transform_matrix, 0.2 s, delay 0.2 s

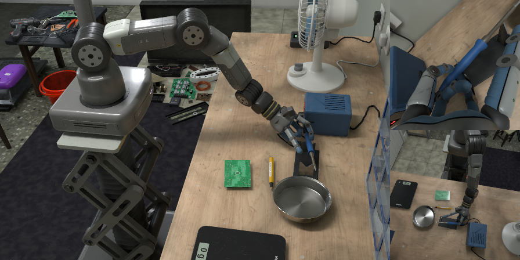R 622 65 39, 81 -23 -55, -58 -14 -80, 11, tips 0 -12 123, 101 0 104, 0 12 124, 17 0 79. Camera 557 -977 902, -21 75 -62, 98 21 -7
matrix: -0.102 -0.584 0.805 0.622 -0.963 -0.144 -0.226 0.065 0.248 -0.799 -0.548 0.039; gripper: 0.011; thumb: 0.000 -0.012 0.123; index: 0.101 0.000 0.104; middle: 0.000 0.012 0.124; ring: 0.017 0.000 0.079

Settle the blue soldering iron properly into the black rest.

matrix: -0.210 -0.597 0.774 0.624 -0.973 0.049 -0.226 0.065 0.097 -0.800 -0.592 0.042; gripper: 0.000; thumb: 0.000 -0.005 0.120; middle: 0.000 0.000 0.118; ring: 0.017 0.000 0.080
